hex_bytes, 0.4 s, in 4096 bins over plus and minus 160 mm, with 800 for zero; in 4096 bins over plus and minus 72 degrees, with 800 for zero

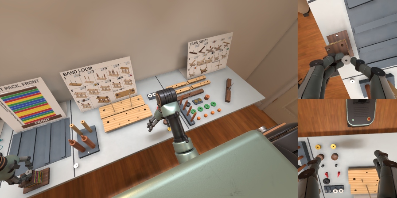R 71 652 323, 0 100 0, -92 0 -38, 126, tips 0 -75 146, 12 74 147, -12 74 147. L -562 686 93, 0 100 0, -3 0 100, 15, tips 0 16 145, 12 -17 146, -12 -15 146. Base. Camera 787, 0 80 60, 100 0 0

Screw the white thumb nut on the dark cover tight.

8008008008008008000008008008008008008008008008007F37FD8017F97FDD43FF18007E07F780081A7FB8008127F8800800800
